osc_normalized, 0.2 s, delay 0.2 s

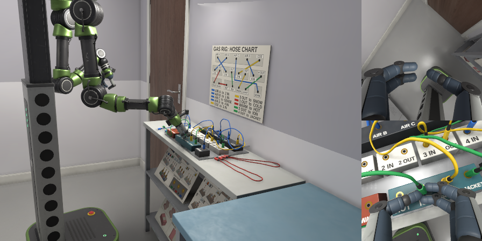R 518 -408 896, 53 -19 -83, -36 -93 -2, 0, tips 0 -8 127, 12 13 131, -12 3 127. L 358 340 1058, 11 33 -94, 48 -84 -24, 16, tips 0 17 130, 12 -16 131, -12 -16 130. Base. Camera -301 -1566 1334, 54 80 -24, 83 -55 3

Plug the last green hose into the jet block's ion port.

[-0.003, 0.096, 0.207, -0.106, -0.044, 0.100, 1.00, 0.000, 0.000, 0.000, 0.000, 0.000, 0.000, 0.000, 0.000, 0.000, 0.000, 0.000, 0.000, 0.000, 0.000, 0.000, 0.74, 0.000, 0.000, 0.000, 0.000, 0.000, 0.000, 0.000, 0.000, 0.000, 0.000, 0.000, 0.000]
